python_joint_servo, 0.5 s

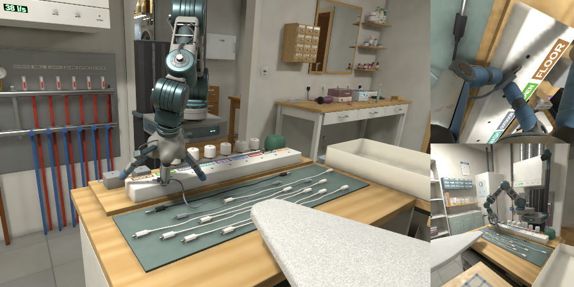R joints 10 24 35 106 14 57 157, 446 -240 852, -34 7 -94, -87 36 34, 9, tips 0 -13 156, 112 0 148, 0 15 157, -112 0 148. Torso joints 587. Base. Camera 1155 -541 1180, -80 53 -28, 54 84 4
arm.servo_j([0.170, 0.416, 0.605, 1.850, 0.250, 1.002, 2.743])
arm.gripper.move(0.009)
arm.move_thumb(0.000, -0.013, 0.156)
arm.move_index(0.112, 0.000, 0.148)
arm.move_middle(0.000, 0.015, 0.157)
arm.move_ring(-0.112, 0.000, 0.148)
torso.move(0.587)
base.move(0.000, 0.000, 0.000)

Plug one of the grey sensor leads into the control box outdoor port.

arm.servo_j([0.034, 0.242, 0.702, 1.896, 0.699, 0.814, 2.707])
arm.gripper.move(0.000)
arm.move_thumb(0.000, -0.012, 0.155)
arm.move_middle(0.000, 0.011, 0.155)
